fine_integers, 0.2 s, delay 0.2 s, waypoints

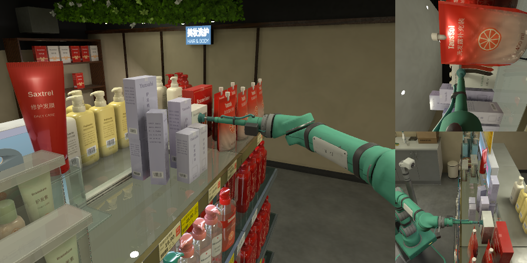R 675 207 1429, 71 71 0, 16 -16 -97, 0. Camera -136 479 1652, 91 -29 -30, -31 -95 -1
67472,20740,142875,-15661,4468,-7901,0

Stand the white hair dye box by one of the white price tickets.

67307,20494,143936,-15771,4411,-7818,0
